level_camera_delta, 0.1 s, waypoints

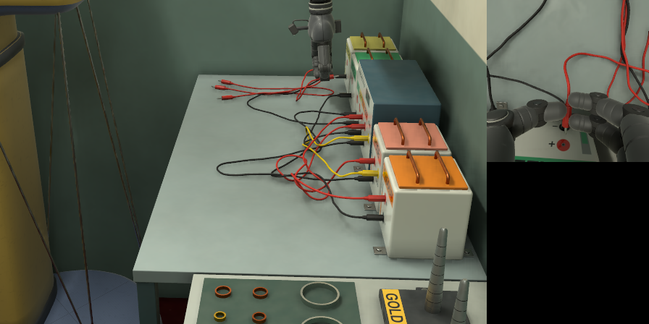R 214 601 1794, 9 100 -1, 3 1 100, 1, tips 0 -13 159, 15 10 161, -15 12 160. Base. Camera 682, 0 43 90, 100 0 0

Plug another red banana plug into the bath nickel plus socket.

R523511498500501499499t500520486i500483489m500484491 B500500500
